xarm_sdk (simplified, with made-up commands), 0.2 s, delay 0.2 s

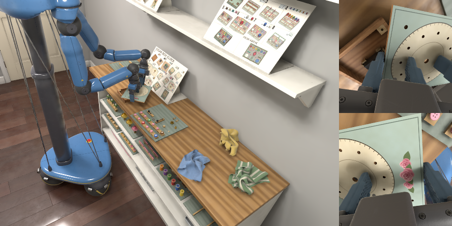R 430 -128 899, 8 12 -99, -52 -84 -14, 90. L 506 -3 901, -18 -30 -94, -49 -80 35, 38. Base. Camera 120 -1501 1862, 31 73 -61, 94 -32 10
right.set_servo_cartesian([429.6, -128.0, 899.0, -171.8, -0.3, -31.6])
right.set_gripper_position(811)
left.set_servo_cartesian([506.2, -3.5, 900.6, 159.5, -0.2, -31.5])
left.set_gripper_position(347)
base.move(0.0, 0.0, 0.0)

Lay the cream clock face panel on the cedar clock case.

right.set_servo_cartesian([402.6, -85.5, 896.6, -170.8, -0.2, -48.6])
right.set_gripper_position(796)
left.set_servo_cartesian([507.4, 7.7, 897.4, 159.1, -0.2, -48.3])
left.set_gripper_position(332)
base.move(0.0, -0.1, 0.0)
